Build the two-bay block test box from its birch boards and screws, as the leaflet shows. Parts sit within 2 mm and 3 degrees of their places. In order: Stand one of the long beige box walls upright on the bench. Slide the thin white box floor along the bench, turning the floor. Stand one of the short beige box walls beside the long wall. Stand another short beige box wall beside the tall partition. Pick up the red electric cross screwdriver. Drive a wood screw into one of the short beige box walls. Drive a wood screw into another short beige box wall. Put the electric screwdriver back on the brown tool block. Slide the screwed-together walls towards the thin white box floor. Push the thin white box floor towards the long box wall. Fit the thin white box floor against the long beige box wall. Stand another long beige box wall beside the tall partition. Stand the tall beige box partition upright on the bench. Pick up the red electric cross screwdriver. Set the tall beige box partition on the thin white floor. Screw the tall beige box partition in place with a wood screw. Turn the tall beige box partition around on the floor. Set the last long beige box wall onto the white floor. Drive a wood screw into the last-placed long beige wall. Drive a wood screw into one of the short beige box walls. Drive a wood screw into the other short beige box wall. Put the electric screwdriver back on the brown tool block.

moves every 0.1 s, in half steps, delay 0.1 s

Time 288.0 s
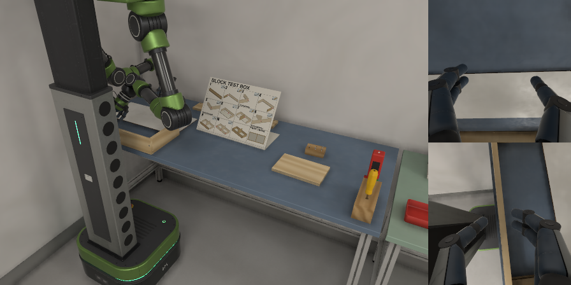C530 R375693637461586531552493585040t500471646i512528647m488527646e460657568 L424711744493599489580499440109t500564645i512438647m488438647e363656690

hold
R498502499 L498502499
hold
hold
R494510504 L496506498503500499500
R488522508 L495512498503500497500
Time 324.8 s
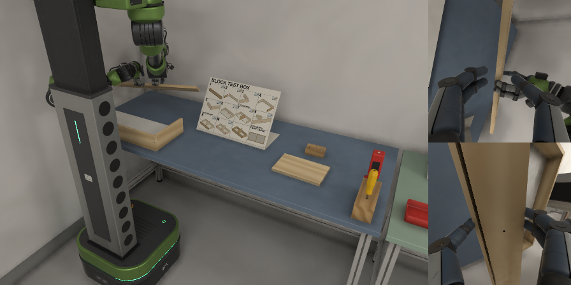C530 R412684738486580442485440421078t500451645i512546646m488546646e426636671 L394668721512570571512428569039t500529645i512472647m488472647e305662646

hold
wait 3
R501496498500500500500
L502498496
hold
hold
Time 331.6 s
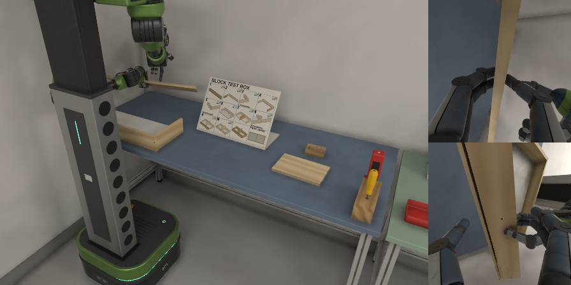C530 R413669744486578440487438423105t500438646i512560647m488561647e426622678 L397676734512567573512426566008t500514644i512489646m488489647e312659642

R500432496e500440504 L500428496e500446500
R499434497e500440504 L502430496e500446500
R500440496e500440504 L502438496e500446500
R502442496e500440504 L502440496503500499500e500446500
R502444496e501442503 L500442496e500446500
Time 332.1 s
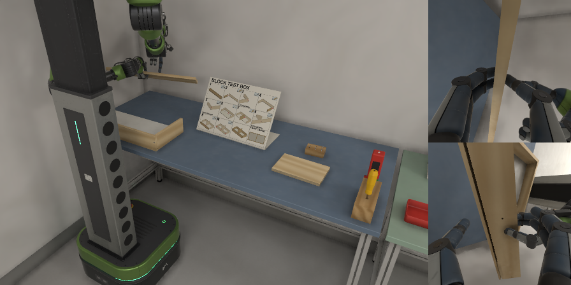C530 R413655744486579440487438423105t500438646i512560647m488561647e426609678 L397662734512567573512426566008t500514644i512489646m488489647e312647642

R502446496e501444503 L500444496e501446498
R500446496e501444503 L500446496e501448498
R500446496e499444502 L502444496e501448498
R500444496e501442503 L501442498e503448499
R502448496e501442503 L501444498e501446498
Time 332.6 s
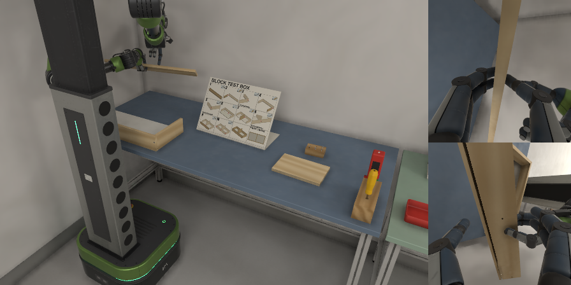C530 R413644744486579440487438423105t500438646i512560647m488561647e426598678 L397651734512566574513425565008t500514644i512489646m488489647e312635642

R502456496e501442503 L500454496e501446498
R502470496e501456503 L500468496e501458498
Lt500465477i500531481m500534479
hold
L502496496501500498500
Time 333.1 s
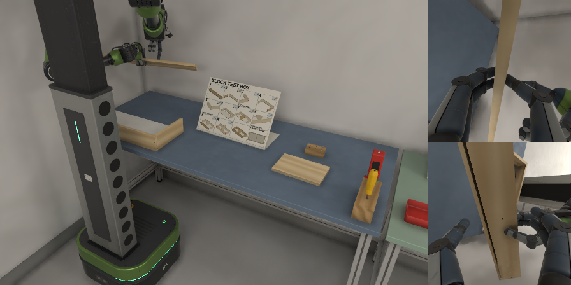C530 R413638744486578440487438423105t500438646i512560647m488561647e426590678 L397645734512566574512425565008t500514644i512490646m488489647e311628642

hold
hold
L500494496
hold
L496502485493502501500
L493514473486506502500
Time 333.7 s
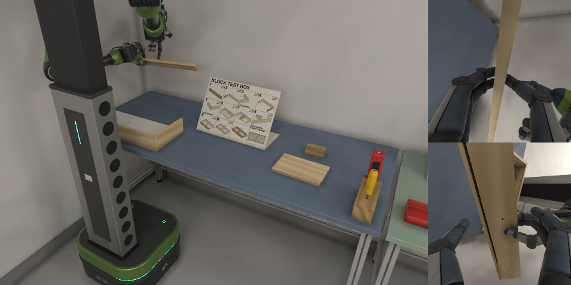C530 R413638744486579440487438423105t500438646i512560647m488561647e426590678 L397645734513567574512425565008t500514644i512490646m488489647e311628641

L486528454475510506500
L479540440465512509500
L473550424457516512500
L469560414450518515500
L469566409445520515500
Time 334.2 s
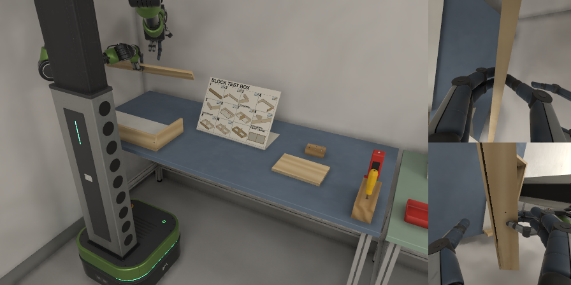C530 R413638745486579440487438423105t500438646i512560647m488561647e426590678 L393654723513582555522443579008t500514644i512490646m488489647e304625638

L468568406442520516500
L468570405442520516500
L468568405443520514500
L470566412446518513500
L473560420450516513500
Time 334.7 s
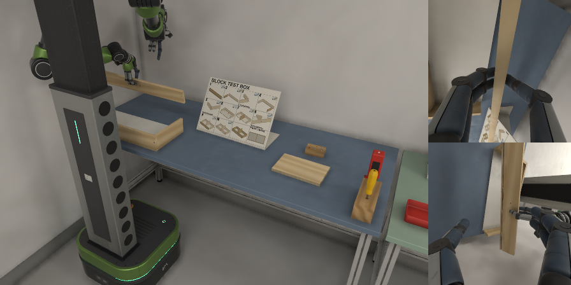C530 R413638745486579440487438423105t500438646i512560647m488561647e426590678 L385670702507599515540483590008t500514644i512490646m488489647e301622632

L479548434458514510500
L484536447468510508500
L490522465478506505500
hold
Lt500465479m500534479
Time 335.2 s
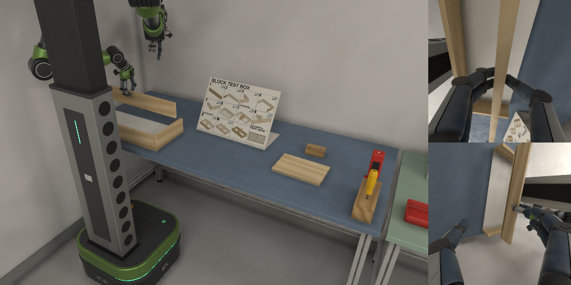C530 R413638744486579440487438423105t500438646i512560647m488561647e426590678 L381680690500599489547509588008t500514644i512490646m488489647e303622630

hold
hold
B500499500
B499495500
B498489500
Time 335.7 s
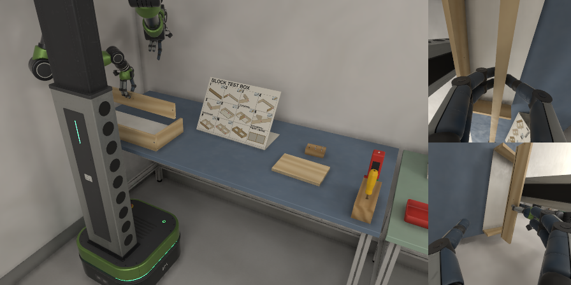C530 R413638744486579440486438423105t500438646i512560647m488561647e427590678 L381680690500599488547511587008t500515644i512490646m488489647e304622629

R503498493500500500500 B497482500
R506496492 B496475500
B495468500
B495463500
B494457500
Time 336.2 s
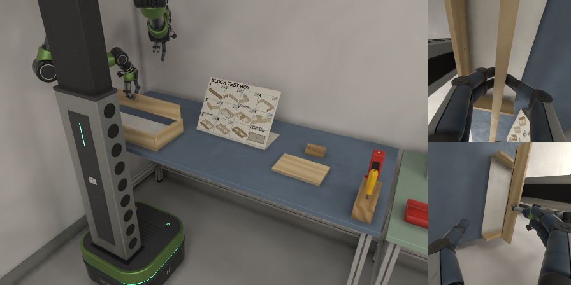C530 R423638736486578440486438423105t500438646i512560647m488561647e439591669 L391680682500599488547511588008t500515644i512490646m488489647e315622621

B493452500
B492447500
B491443499
B490439499
B490435500
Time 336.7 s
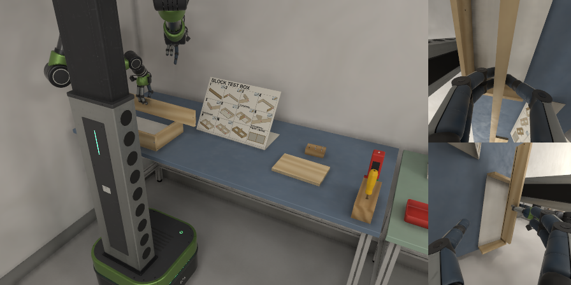C530 R445638719486578440486438423105t500438646i512560647m488561647e462590650 L413680664500599488547511587008t500515644i512490646m488489647e338622602

B490432500
B489430500
B489429500
B489428500
B489428499
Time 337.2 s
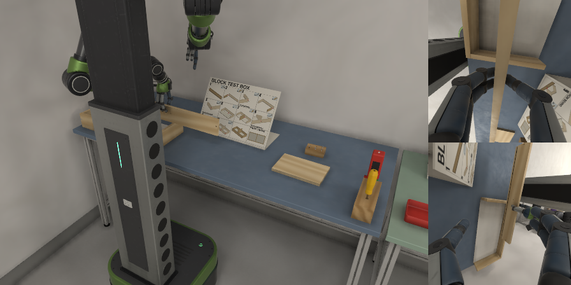C530 R475638694486578440486438423105t500438646i512560647m488561647e492590626 L443680640500599488547511587008t500515644i512490646m488489647e368622578

B489428499
B489429500
B489431500
B490433500
B490436500
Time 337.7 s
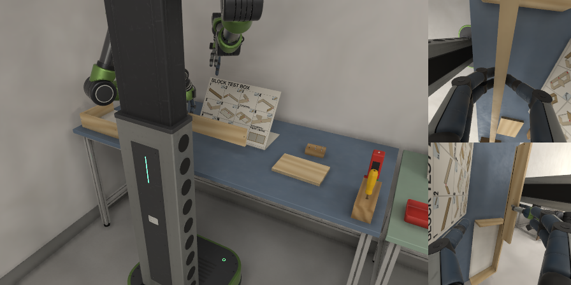C530 R506638670486578440486438423105t500438646i512560647m488561647e522590602 L474680615500599488547511587008t500515644i512490646m488489647e398622553

B491440500
B491444500
B492448500
B493453500
B494458499
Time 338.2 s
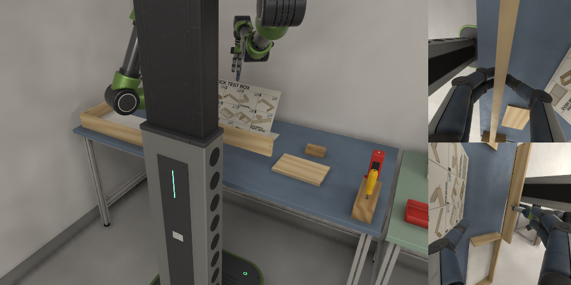C530 R530638650486578440486438423105t500438646i512560647m488561647e545590583 L498680596500599488547511587008t500515644i512490646m488489647e422622534

B494464499
B495470500
B497476500
B498483500
B498490500
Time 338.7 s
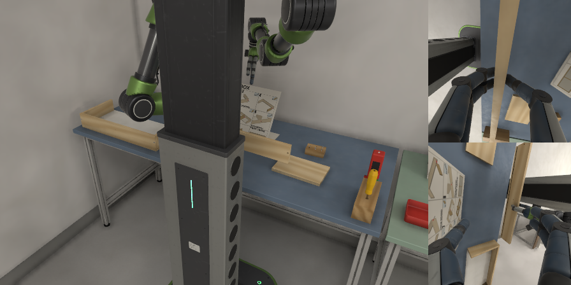C530 R544638639485579440486438423105t500438646i512560647m488561647e557590573 L512680585500599488548511587008t500515644i512490646m488489647e434622525

hold
hold
hold
hold
hold
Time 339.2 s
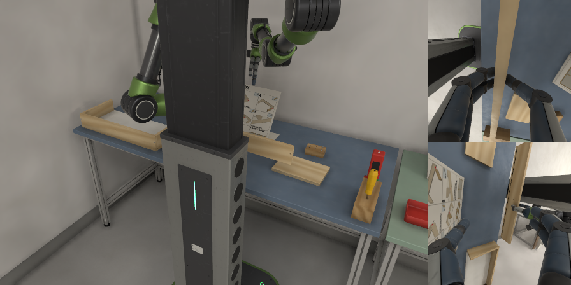C530 R544638639486578440486438423105t500438646i512560647m488561647e558590572 L512680584500599488548511587008t500515644i512490646m488489647e434622524

hold
L503510497
L503526499502502501500t500465479i500531480m500535478
L503546499504502502500
L504556500505502502500
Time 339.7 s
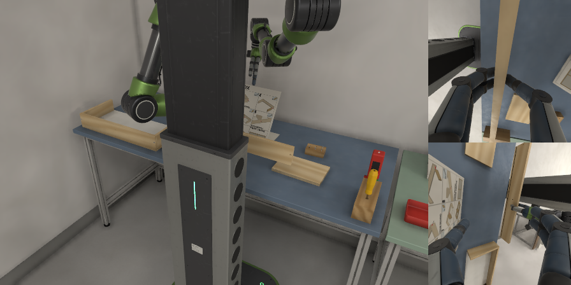C530 R545638638486578440486438423105t500438646i512560647m488561647e558590572 L513683584499599489548510587008t500515644i512490646m488490647e434622525

L505564498505502502500
L505564498508502501500
L505558498506502501500
L505546498504502500500
L503526497
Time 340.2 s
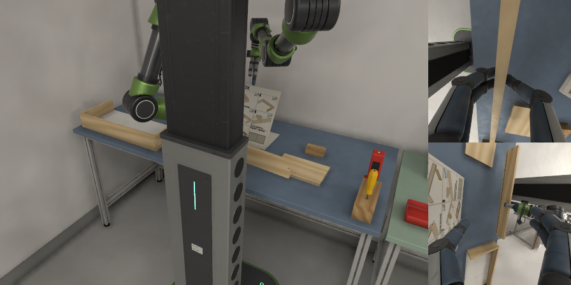C530 R544638638486578440486438423105t500438646i512560647m488561647e558590572 L513697585497600493549508587008t500515644i512490645m488490647e435623528

hold
hold
L501498498500500500500
hold
hold
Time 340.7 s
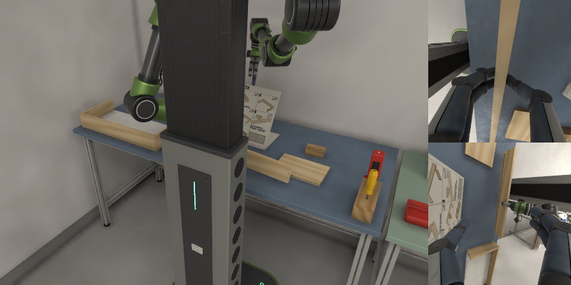C530 R544638638486578440486438423105t500438646i512560647m488561647e558590572 L514700585497600494549507587008t500515644i512490645m488490647e435624529

L500504496499500497500
L500512496498500495500
L497524497498498490500
L499530497499498488500
L499534497498498490500
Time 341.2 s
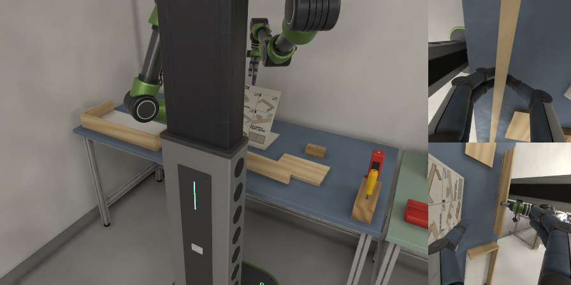C530 R544638638486578440486438423105t500438646i512560647m488561647e558590572 L513704585501600493549506587008t500515644i512490645m488490647e435623527

L499534497498498490500
L499528497
L499522497498500495500
L502514496
L501510498
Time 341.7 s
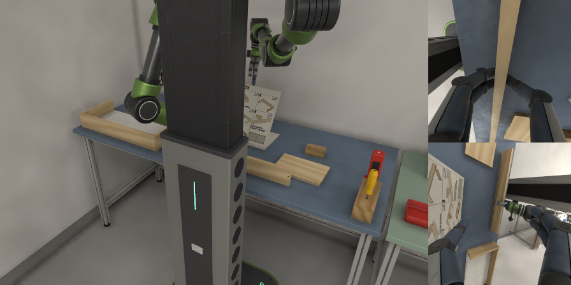C530 R544638638486578440486438423105t500438646i512560647m488561647e558590572 L513710585505599491549505587008t500515644i512490645m488490647e437624526

hold
hold
hold
L500502496t500481491i500517492m500519491
Lt500500501i500501500m500501500
Lt500501500i500499500m500499500
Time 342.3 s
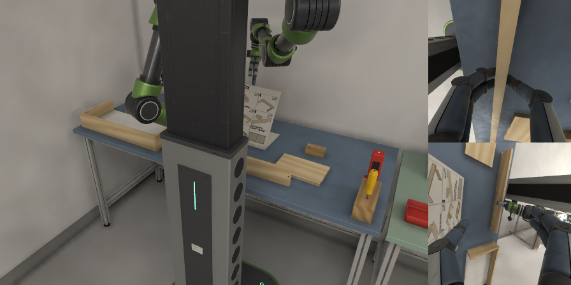C530 R544638638486578440486438423105t500438646i512560647m488561647e558590572 L513711585505599491549505587010t500516645i512490646m488490647e437624526

Lt500502500i500497500m500497500
Lt500502499i500496500m500496500
Lt500507500i500490500m500488500
Lt500512501i500488501m500487500
Lt500513501i500490501
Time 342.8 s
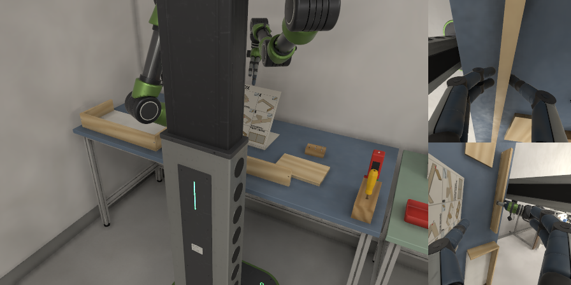C530 R544638638486578440486438423105t500438646i512560647m488561647e558590572 L513711584505599491549505587028t500525645i512480646m488479647e437624526

Lt500504500
Lt500498500i500497500
L501488498
L501470498
L501448498
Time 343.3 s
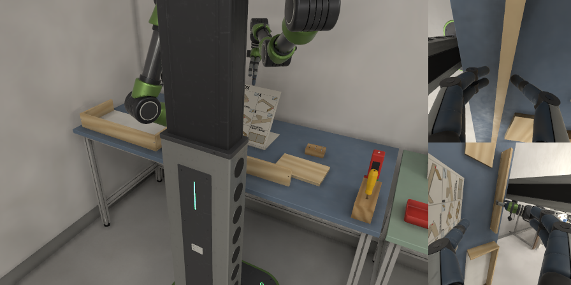C530 R544638638486578440486438423105t500438646i512560647m488561647e558590572 L513709585505599491549505587036t500527645i512474646m488474647e437623525

L502430496
L502424496
L502430496
L501446498
hold
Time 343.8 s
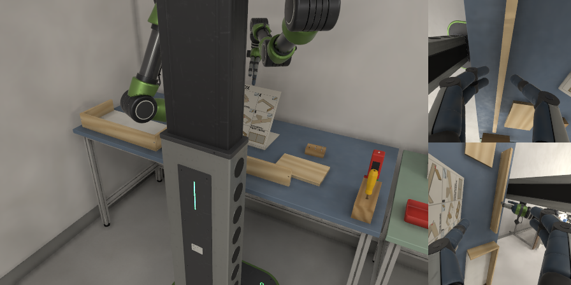C530 R544638638486578440486438423105t500438646i512560647m488561647e558590572 L513695585506599491549505587036t500527645i512474646m488474647e434622523

hold
hold
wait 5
R512510488501508498500t500508500i500492500m500492500
R528522477502518496500t500512500i500488500m500488500
R548538462502530495500t500512500i500488500m500488500
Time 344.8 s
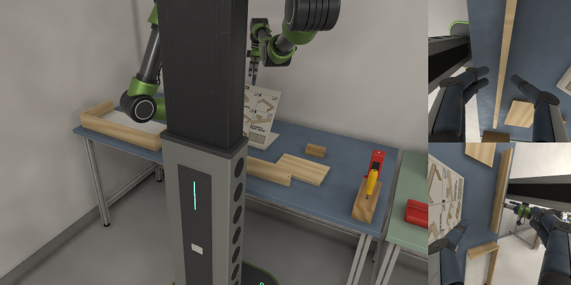C530 R545639638485579440484438423097t500443646i512556647m488556647e559593571 L513694585505599491549505587036t500527645i512474646m488474647e434622523

R563550452503540493500t500511500i500489500m500489500
R577564440502550490500t500511500i500491500m500491500
R585572433503556488500t500502500i500498500m500498500 L504500500502498501500t500504500i500496500m500496500
R589576428503560488500t500510499i500492500m500492500 L514502502499492502500t500512500i500487500m500488500
R590578427504560486500t500499500i500499500m500499500 L529506504497486501500t500516500i500484500m500484500
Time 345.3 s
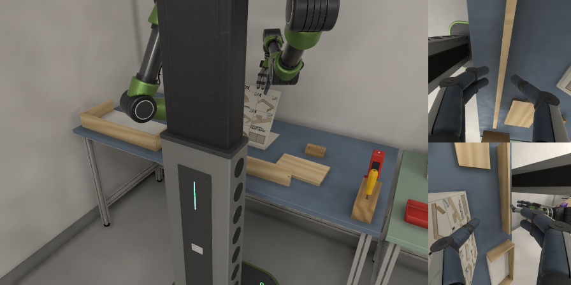C530 R560652627471582450455442432070t500456646i512543647m488543647e567610555 L514694585505599491548505587040t500529645i512472647m488472647e434622524

R592578427504560486500i500501500 L555510509495474502500
R591580429504560486500i500503500m500503500 L579516516493462501500i500493500
R591580429504560486500m500502500 L605522521488450501500
R591580429503560488500 L621526524486442502500
R589578428503560488500 L633528527485436504500
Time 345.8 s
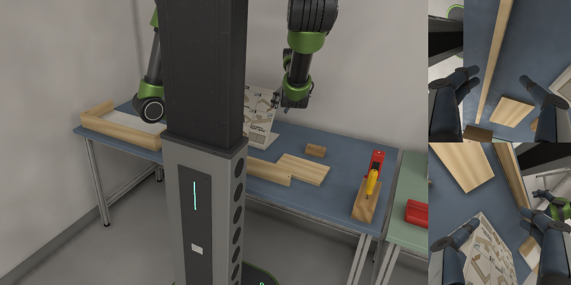C530 R579669613460586469424450459070t500456646i512543647m488543647e573622536 L529698588507599487525511596069t500544645i512457647m488458647e448630538

R589578428504560486500 L637528527485434504500
R589578428504560486500 L639528528485434504500
R587578428504562486500 L637526527486434502500
R587578428504562486500 L636526529486434502500
R585578429504560486500 L633526527486434502500
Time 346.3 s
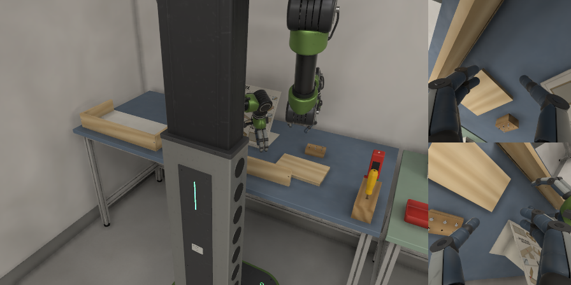C530 R599686598458590491409458497070t500456646i512543647m488543647e576628521 L558704594513597480476523594069t500544645i512457647m488457647e481632555

R585578429504560486500 L624524527486438502500
R584576430504560486500 L610522523488444503500
R580572435504556486500 L588518520490456502500
R571564440501550487500 L564512514493468501500
R556552453502540490500 L534506507496480500500
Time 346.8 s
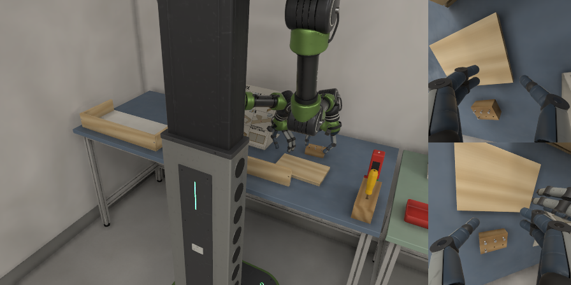C530 R618703584467594510413465536070t500456646i512543647m488543647e576630512 L584710599520595477440530574069t500544645i512457647m488457647e509622567

R541538463501532492500
R523522478 L500500500500498500500
R509510489500510496500
hold
L498498499
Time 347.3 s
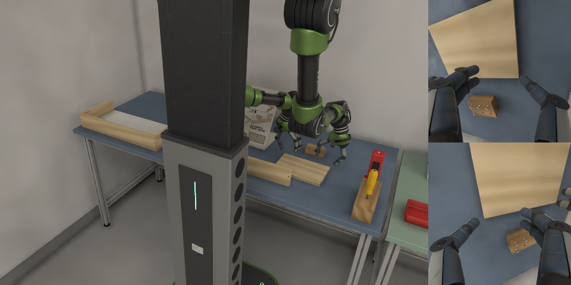C530 R626710578473595517420469551070t500456646i512543647m488543647e577631510 L587710600521595478436531570069t500544645i512457647m488457647e512620568

hold
hold
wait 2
R495496502 L496498500
hold
L496498500
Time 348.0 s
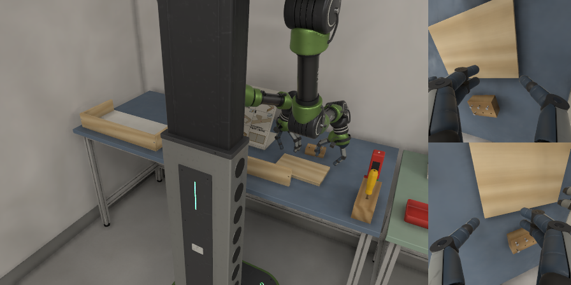C530 R625710579474595517420469551070t500456646i512543647m488543647e577631510 L587710600521595478436531570069t500544645i512457647m488457647e512620568

R496498498
hold
hold
R498512499 L496512498
R497526501 L498526499
R497538501 L498538499
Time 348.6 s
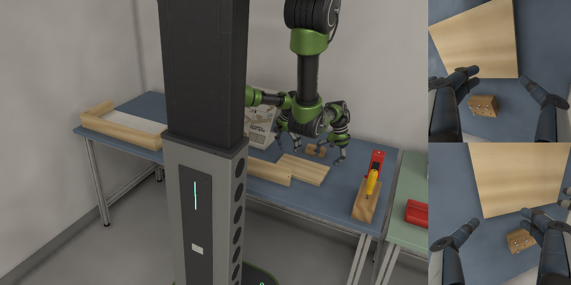C530 R625711579474595517420469551070t500456646i512543647m488543647e577630511 L586711600521595478436531570069t500544645i512457647m488457647e513620568

R497542501 L500540500
R498538499 L498534499
R496528498 L498526499
R496516500 L499516497
R493508501 L502508496
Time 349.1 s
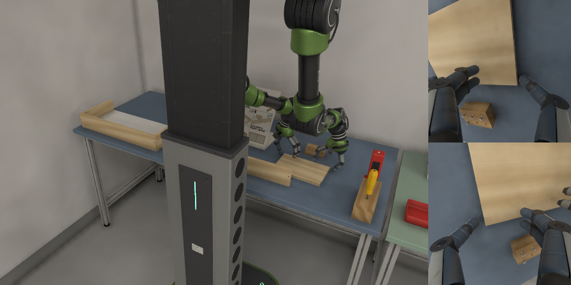C530 R625719579474595516420469551070t500456646i512543647m488543647e578630513 L587719600521595477436531570069t500544645i512457647m488457647e518616571

R492502503 L504502495
R489502504 L505502494
R487502505 L508500493
R486502507 L509500491
R486502507 L510500492
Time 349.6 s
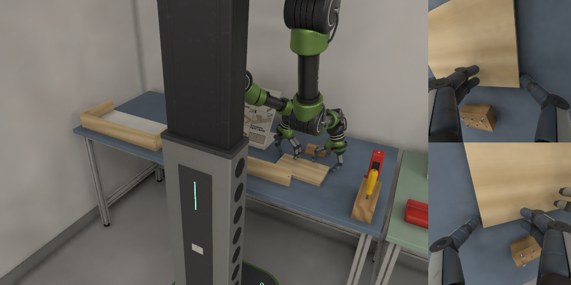C530 R624720580475595516420470551070t500456645i512543647m488543647e578630513 L588720599520595478436530570070t500545645i512457647m488457647e521614571

R487502505 L509500491
R487502505 L508502493
R488502503t500503500 L508502493
Rt500505500 Lt500495501
Rt500507500 Lt500494501
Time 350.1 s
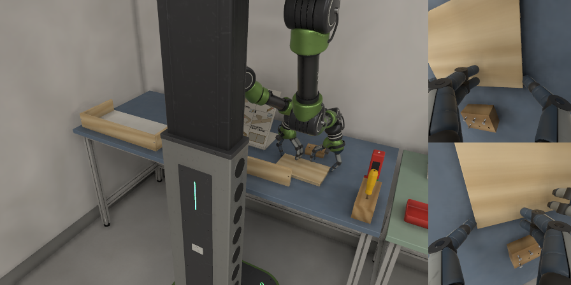C530 R622720581475596516419470551075t500451645i512543647m488543647e578630514 L589720598520596478435529570074t500549645i512457647m488457647e524612571

Rt500509501 Lt500492501
Rt500510501 Lt500491501
Rt500511501 Lt500490501
Rt500511500 Lt500490501
R493502501t500512500 L504500495t500489501
R493500501t500513500 L504498495t500488500
R491496500t500513500 L502494495
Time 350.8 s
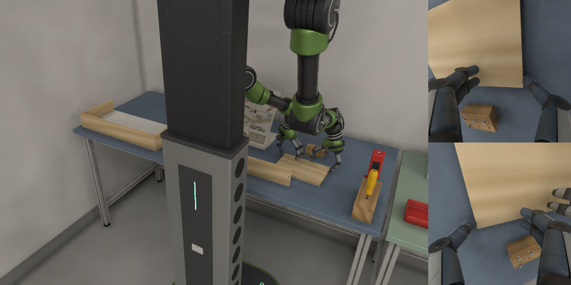C530 R622720581475596516419471551074t500452645i512543647m488543647e578630513 L589720598519596479435529570074t500548646i512457647m488457647e524613571

R491490500502500505500t500514500 L502488495499500493500t500487500
R491482500t500515500 L502482495t500486500
R491474500505500504500 L503476493500502491500t500485500
R492470499t500516499 L501468492501502492500t500484499
R492466499505500504500t500517499 L500464491501502492500
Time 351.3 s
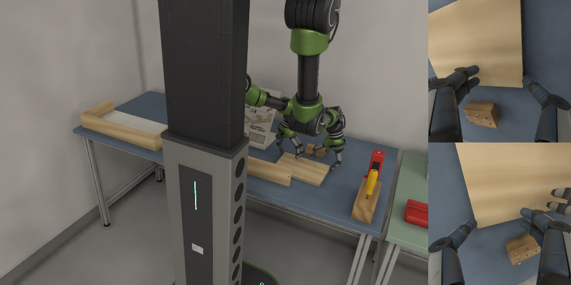C530 R622716580474595517420468551074t500452646i512543647m488543647e577630511 L589717598522595479435530570073t500548646i512457647m488457647e517618568

R492462499502500505500t500518499 L500460491502502490500t500484499
R490458498504498506500 L500458489502502490500t500484499
R488456497504498506500t500518499 L500454489503502488500t500484499
R489452495504500506500 L499450487501502487500t500483499
R488452492503500508500t500518498 L498450486501502487500
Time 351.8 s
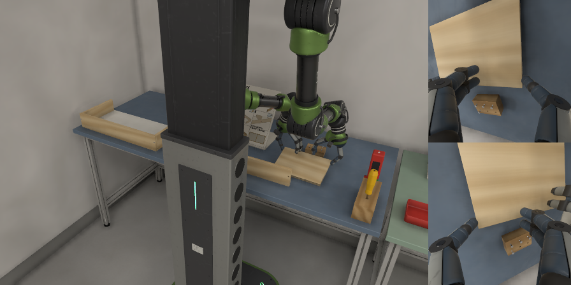C530 R622708579471594519421466550072t500454646i512543647m488543647e575631508 L588708597527595482437532571072t500546645i512457647m488457647e506624564

R488450492505500509500 L496450485503502488500t500483499
R486452492t500518498 L497450483504502486500t500483499
R486452492506500507500 L498452484504502486500
R484456491505500509500 L498454484502504486500t500483498
R486456492505500509500 L497456483504504486500
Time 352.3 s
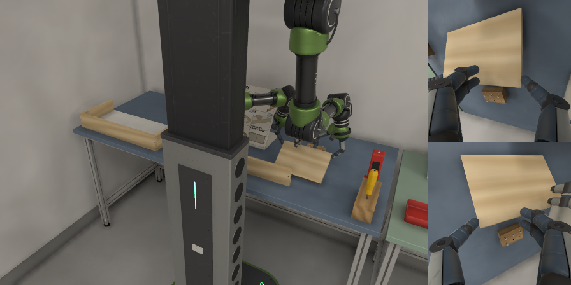C530 R621698576468592521422461550070t500456645i512543647m488543647e573632505 L585698595534593485440534572071t500545646i512457647m488457647e497628560

R485460489505498509500 L496458480504504486500t500483498
R483462488 L495460478503504488500
R480468482504498506500t500516499 L491466472500502489500
R476472476504500506500 L488470468500502489500t500484499
R471476472 L486474463
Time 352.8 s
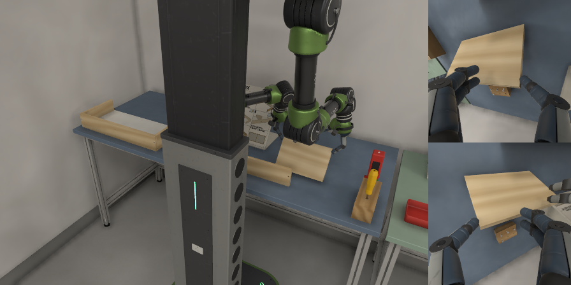C530 R619690573465591523423458548070t500456645i512543647m488543647e571632501 L583691591539591487443535574069t500543645i512457647m488457647e489630556

R468480468 L485476460t500485499
R468484468 L485480460
R469488471 L488484464
R473492477 L490488469
R477494483 L494492473t500486500
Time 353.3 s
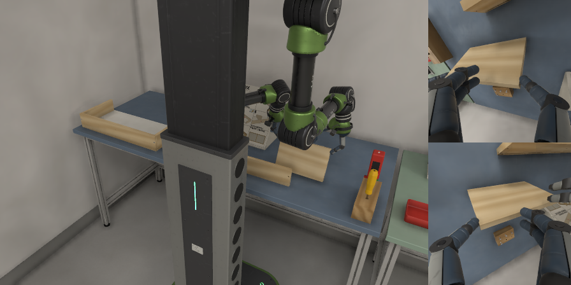C530 R615687566464590523424457548070t500456645i512543647m488543647e566633495 L578688584540591487443536574068t500543645i512457647m488457647e483632554

R483496490 L500494480
L503496488t500486500
Rt500516500 Lt500486499
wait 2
Rt500515499
hold
Lt500487499
R489502504
hold
R488502501t500515498 L505500494
R487502499 L504500491
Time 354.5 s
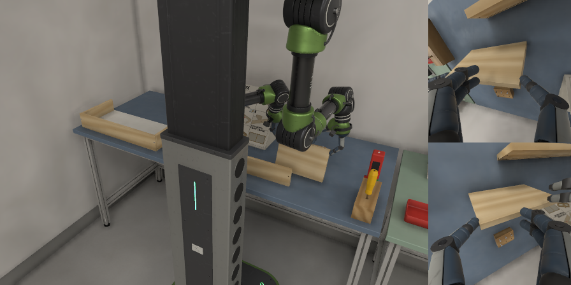C530 R614686564464590523424457548070t500456646i512543647m488543647e565633494 L577688582540591487443536574069t500544646i512457647m488457647e482632553

R486502498 L503500488
R485502495 L502500486
R482502492t500514499 L499500482
R479502488 L496498479
R478500486 L495498476t500488499
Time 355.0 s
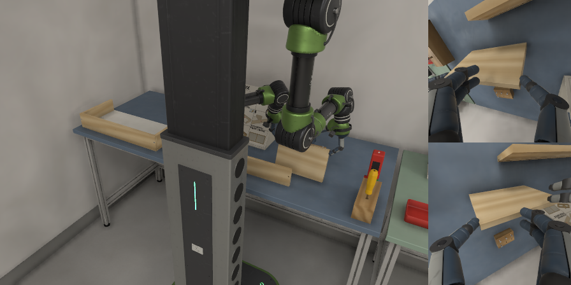C530 R613687563464591523423458548069t500457645i512543647m488543647e563633492 L576688581540591488443535574069t500543646i512457647m488457647e480632552

R479500484t500513499 L495498476
R479502484 L495500476
R478502486 L495500478t500488499
R480502486 L495500478
R481502489 L497500481
